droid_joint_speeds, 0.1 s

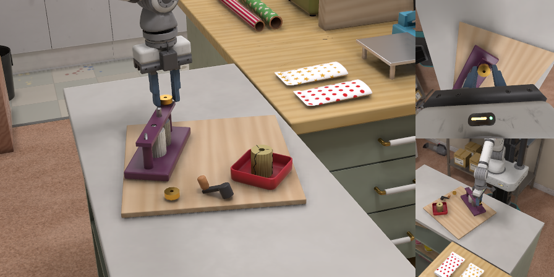R joints -17 27 89 0 63 100, 604 169 111, 1 0 -100, 99 13 1, 33. Torso joints 416. Camera 299 -1129 708, 26 85 -47, 95 -31 -4

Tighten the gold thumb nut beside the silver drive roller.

[-0.01, -0.04, 0.03, 0.00, -0.03, -2.07, 0.70, 0.000]
